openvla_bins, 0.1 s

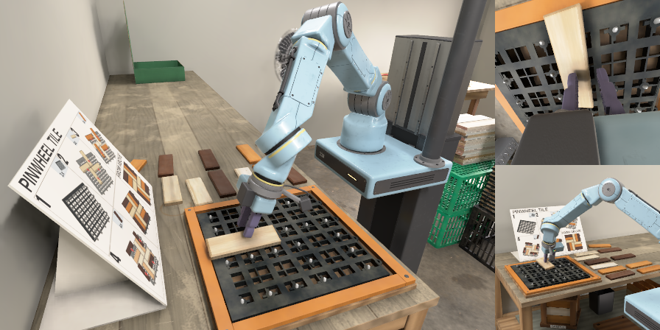R 1 129 620, -33 89 31, -35 -42 84, 26. Base. Camera 1304, 0 -90 -44

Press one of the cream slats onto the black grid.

129 129 125 133 128 130 195 128 128 128
